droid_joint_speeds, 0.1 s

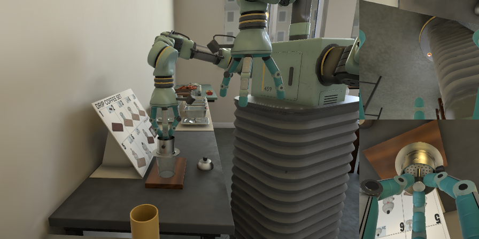R joints 106 20 -109 92 -102 91 -147, 516 -70 165, 0 0 -100, 99 14 0, 16, tips 0 -16 146, 14 8 147, -14 8 146. L joints 115 39 -87 119 -104 119 -38, 385 158 305, 0 0 -100, 18 -98 0, 142, tips 0 82 147, 71 -41 147, -71 -41 147. Torso joints 345. Base. Camera 765 571 386, -41 -88 -25, -90 43 -2

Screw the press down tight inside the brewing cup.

[0.00, 0.00, 0.00, -0.01, 0.00, 0.00, -0.01, 1.00, 0.000, -0.016, -0.011, -0.003, 0.000, -0.010, -0.009, -0.002, -0.009, 0.00, 0.00, 0.00, -0.01, 0.00, 0.00, -0.01, 0.00, 0.000, 0.000, 0.000, 0.000, 0.000, 0.000, 0.000, 0.000, 0.000, 0.000, 0.000, 0.000, 0.00]
